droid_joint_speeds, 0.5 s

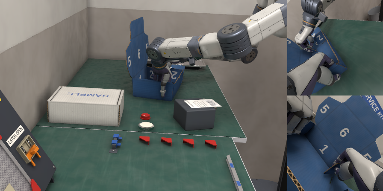R joints 9 15 -32 99 -26 -47 38, 594 -133 51, 47 -13 -87, 88 14 46, 0, tips 5 44 119, 17 53 125, 6 45 63, -10 43 56, -22 42 51. L joints 59 24 -78 65 96 -67 -75, 554 77 29, 3 10 -99, 28 95 11, 7, tips 16 -33 124, 22 -53 125, 4 -56 124, -12 -61 121, -27 -52 109. Torso joints 771. Camera 615 1524 520, 2 -94 -33, -100 -3 5

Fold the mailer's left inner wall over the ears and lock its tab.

[0.17, 0.33, -0.11, 0.17, 0.83, -0.21, -0.43, 0.80, 0.016, -0.040, 0.009, -0.004, 0.033, 0.000, 0.000, 0.000, 0.011, 0.001, -0.009, 0.013, 0.001, -0.004, 0.014, 0.00, 0.00, 0.00, 0.00, 0.00, 0.00, 0.00, 1.00, 0.000, -0.007, -0.003, 0.001, 0.001, 0.000, 0.000, 0.002, 0.000, 0.000, 0.002, 0.000, 0.000, 0.000, 0.000, 0.000]
